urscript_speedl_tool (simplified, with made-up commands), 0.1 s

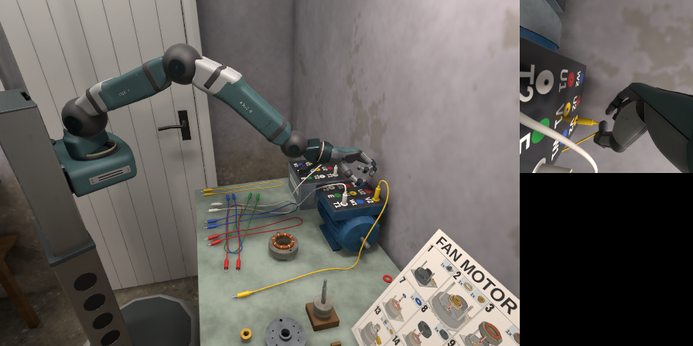R 295 441 734, 62 51 -59, 76 -22 61, 7, tips 18 32 107, 18 64 108, 6 43 74. Base. Camera 657, -2 49 87, 100 3 0

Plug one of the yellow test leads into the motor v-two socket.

speedl(in_tool([-0.002, -0.001, 0.007, 0.07, 0.47, 0.53]), a=5)
rq_move(237)
set_thumb([0.000, 0.000, 0.000])
set_index([0.000, 0.000, 0.000])
set_middle([0.000, 0.000, 0.000])
set_base([0.000, 0.000, 0.00])
